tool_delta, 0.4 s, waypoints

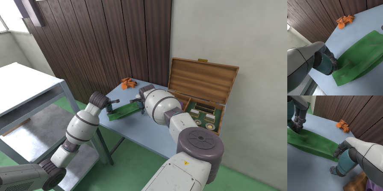R -68 678 713, -2 100 -1, -28 0 96, 43, tips 21 26 153, 30 89 154, 6 89 154. L -297 684 701, 0 100 3, 28 2 -96, 0, tips 19 -55 151, 30 -62 154, 6 -60 153. Base. Camera 1554, -5 61 79, 100 8 0

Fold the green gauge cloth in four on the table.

R500500500500500500501t500499501i500500500m500501500 L503453502500500500500t507473487i499521490m501509495 B500500500
